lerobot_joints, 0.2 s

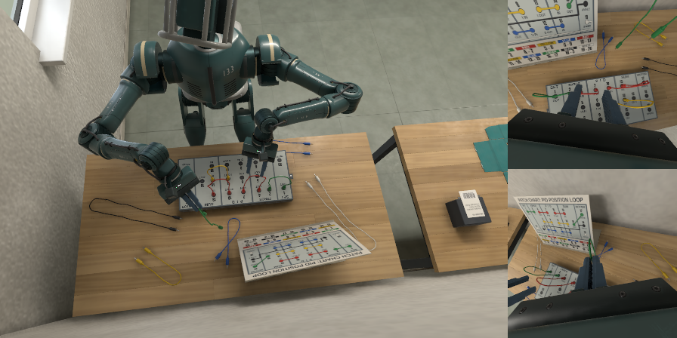R joints 88 33 -60 95 75 -80 31, 569 -73 354, 52 41 -75, 51 -85 -11, 3. L joints 103 48 -86 124 80 -80 58, 445 126 273, 47 -17 -87, -35 -94 -1, 38. Torso joints 368. Base. Camera 782 43 1243, -33 8 -94, 11 99 4
{"right_j1.pos": 88.4, "right_j2.pos": 32.9, "right_j3.pos": -60.5, "right_j4.pos": 95.2, "right_j5.pos": 75.3, "right_j6.pos": -79.8, "right_j7.pos": 30.9, "right_grip.pos": 3, "left_j1.pos": 103.4, "left_j2.pos": 48.2, "left_j3.pos": -86.0, "left_j4.pos": 124.5, "left_j5.pos": 80.3, "left_j6.pos": -80.3, "left_j7.pos": 57.6, "left_grip.pos": 35, "t1.pos": 367.7, "forward.pos": 0.0, "left.pos": 0.0, "turn_left.pos": 0.0}

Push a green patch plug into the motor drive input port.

{"right_j1.pos": 88.9, "right_j2.pos": 32.7, "right_j3.pos": -57.4, "right_j4.pos": 92.7, "right_j5.pos": 80.5, "right_j6.pos": -83.8, "right_j7.pos": 41.8, "right_grip.pos": 6, "left_j1.pos": 103.4, "left_j2.pos": 48.2, "left_j3.pos": -86.0, "left_j4.pos": 124.5, "left_j5.pos": 80.3, "left_j6.pos": -80.3, "left_j7.pos": 57.6, "left_grip.pos": 35, "t1.pos": 367.7, "forward.pos": 0.0, "left.pos": 0.2, "turn_left.pos": 0.0}
